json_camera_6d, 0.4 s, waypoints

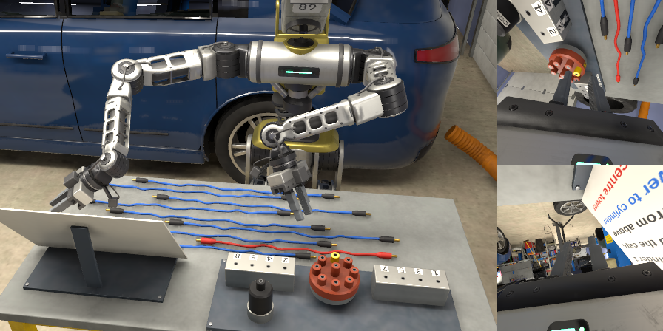R -518 111 1327, -81 55 18, 20 56 -81, 28. L 136 118 1235, 36 93 9, 62 -31 72, 28. Base. Camera 970, 0 -82 -57
{"right": {"position": [-0.518, 0.111, 1.327], "rotation": [0.546, 0.621, 0.562, 0.200, 0.555, -0.807], "gripper": 0.028}, "left": {"position": [0.136, 0.118, 1.235], "rotation": [-0.698, 0.203, 0.687, 0.618, -0.313, 0.721], "gripper": 0.028}, "base": [0.000, 0.000, 0.000]}

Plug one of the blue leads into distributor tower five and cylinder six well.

{"right": {"position": [-0.451, 0.154, 1.372], "rotation": [0.727, 0.609, 0.316, -0.116, 0.562, -0.819], "gripper": 0.028}, "left": {"position": [0.144, 0.198, 1.299], "rotation": [-0.819, 0.365, 0.443, 0.189, -0.558, 0.808], "gripper": 0.028}, "base": [0.000, 0.000, 0.000]}
